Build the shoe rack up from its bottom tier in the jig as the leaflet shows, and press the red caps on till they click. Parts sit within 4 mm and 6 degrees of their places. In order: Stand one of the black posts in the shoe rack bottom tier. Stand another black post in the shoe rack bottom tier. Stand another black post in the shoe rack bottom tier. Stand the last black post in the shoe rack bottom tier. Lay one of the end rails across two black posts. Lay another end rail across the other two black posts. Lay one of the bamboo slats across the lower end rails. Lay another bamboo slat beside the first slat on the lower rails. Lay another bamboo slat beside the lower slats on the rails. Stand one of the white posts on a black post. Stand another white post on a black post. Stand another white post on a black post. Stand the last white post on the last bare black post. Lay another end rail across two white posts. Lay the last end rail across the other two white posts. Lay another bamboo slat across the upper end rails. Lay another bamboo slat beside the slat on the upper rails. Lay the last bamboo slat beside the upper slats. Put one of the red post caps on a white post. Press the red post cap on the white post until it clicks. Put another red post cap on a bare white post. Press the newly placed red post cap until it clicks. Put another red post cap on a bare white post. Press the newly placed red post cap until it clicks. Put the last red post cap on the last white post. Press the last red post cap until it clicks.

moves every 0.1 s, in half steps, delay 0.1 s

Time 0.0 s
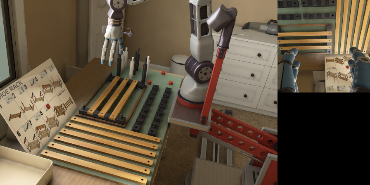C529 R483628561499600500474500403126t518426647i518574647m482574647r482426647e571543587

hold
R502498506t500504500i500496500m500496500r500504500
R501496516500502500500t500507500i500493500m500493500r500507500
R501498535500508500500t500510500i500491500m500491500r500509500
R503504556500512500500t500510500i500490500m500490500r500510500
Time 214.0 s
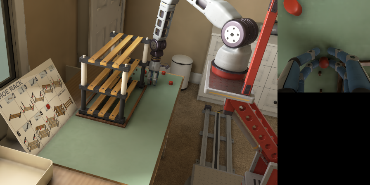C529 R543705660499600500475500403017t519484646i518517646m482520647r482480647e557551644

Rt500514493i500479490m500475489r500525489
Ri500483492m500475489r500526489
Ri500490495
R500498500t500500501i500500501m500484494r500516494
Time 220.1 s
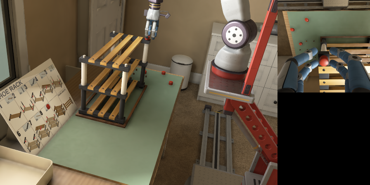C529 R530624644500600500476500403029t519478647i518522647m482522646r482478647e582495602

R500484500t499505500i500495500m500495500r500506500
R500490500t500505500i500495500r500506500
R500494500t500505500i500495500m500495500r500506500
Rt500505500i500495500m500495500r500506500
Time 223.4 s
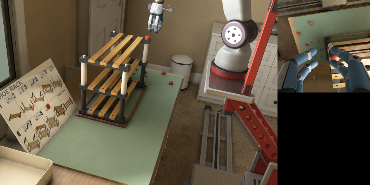C529 R536619654500600501461500408035t518474647i518525647m482526647r482475647e587494604

R534554557502538499500
R531556556500538500500t500501500m500499500
R533554555500538500500i500499500r500501500
R530556554502538499500
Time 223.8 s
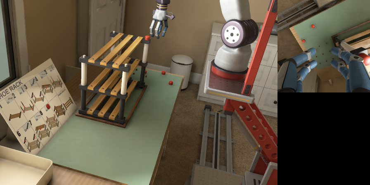C529 R543630666500600500438500422036t518474646i518526647m482526647r482474647e584500616

R531558551503538501500m500499500
R529560553501536502500
R529558553500536500500
R528560551502538499500
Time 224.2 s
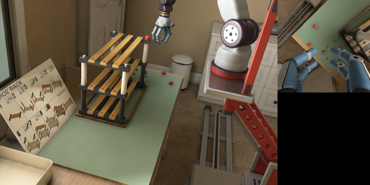C529 R549643678500600501418500442035t518475646i518525647m482525646r482474647e583508628

R528560551502538499500
R530562550500538500500
R529564548501536502500
R528564546503536501500
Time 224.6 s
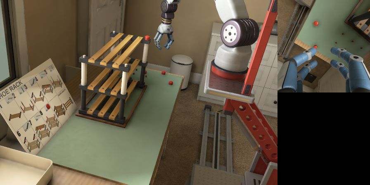C529 R556656689501600500405501468035t518475646i518525647m482525646r482475647e583518639

R527564545502538499500
R523568542500538500500
R522570541501536502500
R522574538500536500500
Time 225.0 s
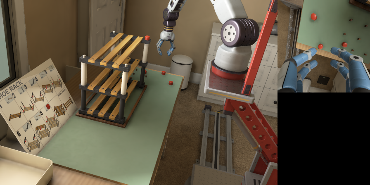C529 R561670699500600500400500495035t518475646i518525647m482525646r482475647e584530650

R522578534500536500500
R515582526500530500500
R511576517503522501500
R504558507
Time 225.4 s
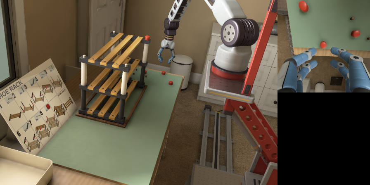C529 R565687706500600500402500520035t518475646i518525647m482525646r482475647e585545659

R501536502500504500500
R500516500
R500504500
hold
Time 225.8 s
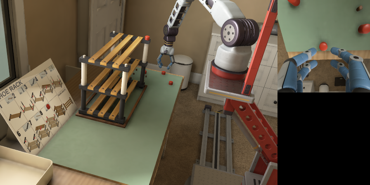C529 R566696707500600500403500526035t518475646i518525647m482525646r482475647e585553662

hold
R500508500503498501500
R500520500
R500534500
R501542502t500501500i500498500m500499500r500502500
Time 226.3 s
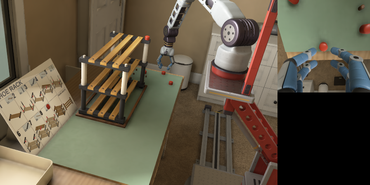C529 R566698707500600501403500525035t518475646i518525647m482525646r482475647e584554662

R500536500t500505500i500494500m500495500r500506500
R502526499t500508500i500491500m500492500r500509500
R500512500t500507500i500495500r500506500
Rt500499500i500499500m500495500r500506500
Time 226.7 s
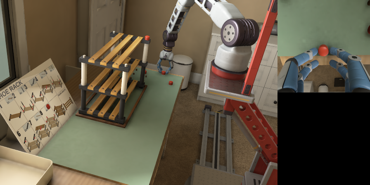C529 R566705707500600501403500525025t518479647i518520647m482521647r482480647e584560664

Rt500501500i500498499m500498500r500502500
Rt500508497i500488496m500492497r500509496
Rt500515495i500480492m500483493r500517492
Rt500519492i500474488m500479489r500522489
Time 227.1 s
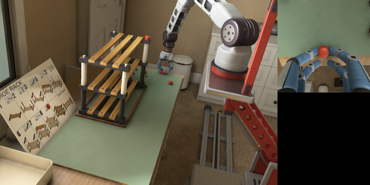C529 R566705707500600501403500525023t518481647i518519647m482515646r482486646e584561664

Rm500485493r500515493
Rt500518493i500474489
R500498500t500514495i500479492m500492497r500508497
R500490500t500508498i500487496m500500501r500500501
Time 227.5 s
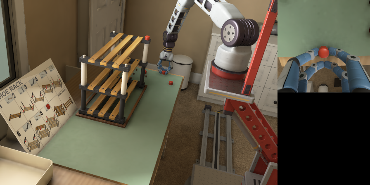C529 R566705707500600501403500525020t518483646i518518646m482506642r482495642e584561664

R497478499
R490458495t500509497
R476442489
R455432479
